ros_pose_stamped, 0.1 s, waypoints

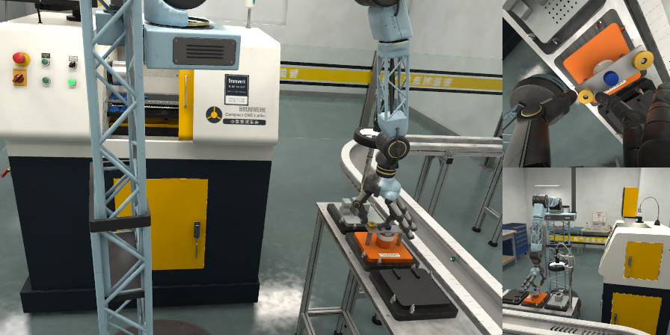R 703 -67 109, 0 0 -100, 62 -78 0, 32, tips 0 -29 175, 30 122 159, 0 26 178, -30 125 156. Base. Camera -124 -1000 799, 34 84 -42, 94 -33 9
pose: {position: {x: 0.7028, y: -0.0673, z: 0.1091}, orientation: {x: 0.944, y: 0.330, z: 0.002, w: 0.001}}
gripper: {position: 0.0319}
thumb: {thumb_x: 0.0000, thumb_y: -0.0288, thumb_z: 0.1754}
index: {index_x: 0.0303, index_y: 0.1222, index_z: 0.1593}
middle: {middle_x: 0.0000, middle_y: 0.0263, middle_z: 0.1778}
ring: {ring_x: -0.0303, ring_y: 0.1249, ring_z: 0.1565}
base: {forward: 0.0000, left: 0.0000, turn_left: 0.000}

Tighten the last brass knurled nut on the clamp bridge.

pose: {position: {x: 0.7030, y: -0.0670, z: 0.1093}, orientation: {x: 0.952, y: 0.305, z: 0.002, w: 0.001}}
gripper: {position: 0.0239}
thumb: {thumb_x: 0.0000, thumb_y: -0.0235, thumb_z: 0.1744}
index: {index_x: 0.0303, index_y: 0.1235, index_z: 0.1575}
middle: {middle_x: 0.0000, middle_y: 0.0175, middle_z: 0.1758}
ring: {ring_x: -0.0303, ring_y: 0.1224, ring_z: 0.1585}
base: {forward: 0.0007, left: 0.0000, turn_left: 0.000}
